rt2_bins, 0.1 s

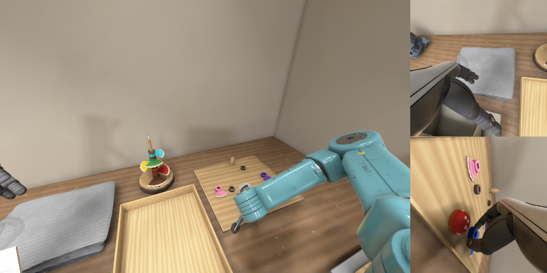R 389 -446 33, -20 -61 -77, 94 -34 2, 14, tips 15 26 124, 16 66 125, 6 44 65. L 586 131 284, -31 -40 -86, -79 -40 47, 96, tips 15 12 123, 21 -106 124, 4 -106 125. Base. Head -36 28. Camera 175 -53 530, 72 -51 -47, -58 -81 0

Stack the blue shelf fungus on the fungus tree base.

0 140 136 138 127 129 133 255 128 128 128 128 128 128 128 129 127 128 128 128 128 128 128 0 128 128 128 128 128 128 128 128 128 128 128 128 128 128
